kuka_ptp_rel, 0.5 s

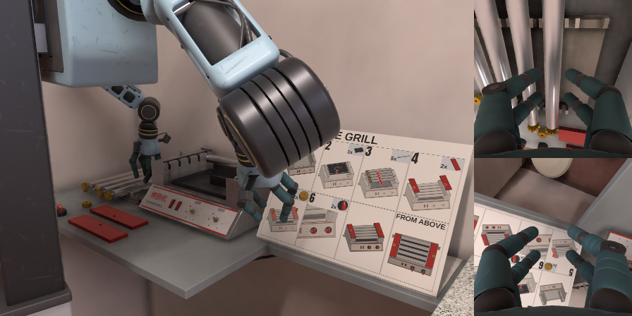R joints -3 57 -50 137 9 -68 -55, 323 -158 142, 44 14 -89, -53 84 -13, 36, tips 19 -26 131, 19 26 131, -19 26 131, -19 -26 131. L joints 19 78 -62 96 61 -57 132, 323 477 61, -5 17 -98, 25 -95 -17, 29, tips 19 23 131, 19 -23 131, -19 -23 131, -19 23 131. Torso joints 902. Base. Camera -187 -763 445, 56 79 -24, 82 -58 -1

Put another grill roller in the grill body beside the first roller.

R: PTP_REL {A1 -0.04, A2 0.02, A3 -0.01, A4 0.05, A5 -0.07, A6 -0.01, A7 0.04}
R: GRIP(36.0)
L: PTP_REL {A1 -0.69, A2 -2.64, A3 -0.38, A4 -3.80, A5 -0.87, A6 1.65, A7 -0.99}
L: GRIP(29.4)
